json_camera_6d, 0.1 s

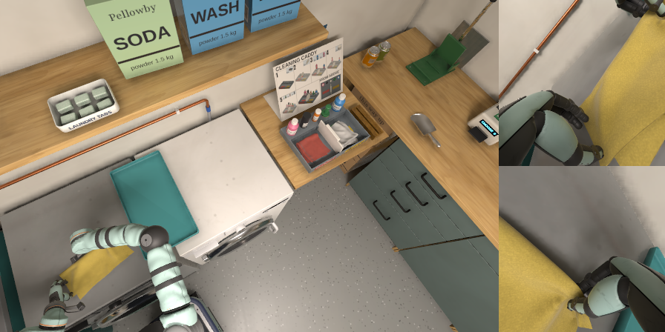R -602 322 1146, 26 60 76, -50 -59 63, 0, tips 13 32 105, 19 41 105, 3 41 105. L -731 493 1078, -15 24 96, 59 80 -11, 36, tips 13 -14 104, 18 -63 106, 3 -63 105. Base. Camera 1234, 4 -39 -92
{"right": {"position": [-0.602, 0.322, 1.146], "rotation": [-0.825, 0.546, -0.149, -0.503, -0.587, 0.634], "gripper": 0.000, "thumb": [0.013, 0.032, 0.105], "index": [0.019, 0.041, 0.105], "middle": [0.003, 0.041, 0.105]}, "left": {"position": [-0.731, 0.493, 1.078], "rotation": [0.792, -0.550, 0.264, 0.591, 0.799, -0.108], "gripper": 0.036, "thumb": [0.013, -0.014, 0.104], "index": [0.018, -0.063, 0.106], "middle": [0.003, -0.063, 0.105]}, "base": [0.000, 0.000, 0.000]}

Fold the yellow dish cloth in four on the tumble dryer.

{"right": {"position": [-0.603, 0.322, 1.146], "rotation": [-0.825, 0.546, -0.149, -0.503, -0.587, 0.634], "gripper": 0.000, "thumb": [0.014, 0.045, 0.101], "index": [0.017, 0.033, 0.101], "middle": [0.003, 0.038, 0.103]}, "left": {"position": [-0.733, 0.492, 1.081], "rotation": [0.792, -0.551, 0.264, 0.592, 0.799, -0.106], "gripper": 0.049, "thumb": [0.014, -0.003, 0.104], "index": [0.018, -0.064, 0.106], "middle": [0.003, -0.064, 0.105]}, "base": [0.000, 0.000, 0.000]}
